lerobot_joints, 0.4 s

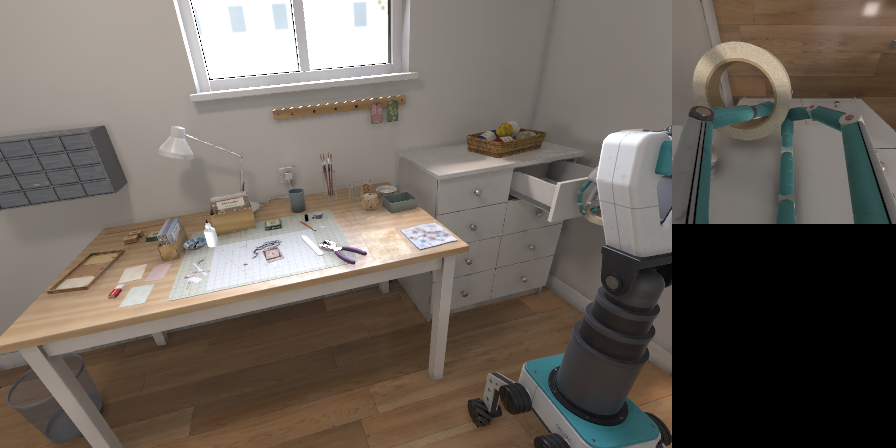R joints 82 78 -86 108 -101 73 147, 491 -368 -3, 14 1 -99, 42 90 7, 7, tips 0 -18 198, 4 5 197, -1 5 196. Torso joints 250. Base. Camera -503 790 617, 89 -11 -45, -16 -98 -8
{"j1.pos": 81.5, "j2.pos": 78.1, "j3.pos": -86.1, "j4.pos": 108.0, "j5.pos": -100.8, "j6.pos": 72.7, "j7.pos": 146.7, "grip.pos": 4, "thumb_x.pos": 0.0, "thumb_y.pos": -17.6, "thumb_z.pos": 198.0, "index_x.pos": 3.8, "index_y.pos": 4.8, "index_z.pos": 196.5, "middle_x.pos": -0.6, "middle_y.pos": 5.3, "middle_z.pos": 195.7, "t1.pos": 250.0, "forward.pos": 0.0, "left.pos": 0.0, "turn_left.pos": 0.0}

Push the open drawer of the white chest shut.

{"j1.pos": 83.5, "j2.pos": 67.0, "j3.pos": -85.5, "j4.pos": 92.7, "j5.pos": -99.3, "j6.pos": 74.6, "j7.pos": 142.0, "grip.pos": 29, "thumb_x.pos": 1.0, "thumb_y.pos": 29.1, "thumb_z.pos": 175.2, "index_x.pos": -19.5, "index_y.pos": -28.7, "index_z.pos": 175.6, "middle_x.pos": 11.4, "middle_y.pos": -27.7, "middle_z.pos": 181.7, "t1.pos": 250.2, "forward.pos": 0.1, "left.pos": 0.0, "turn_left.pos": 0.0}
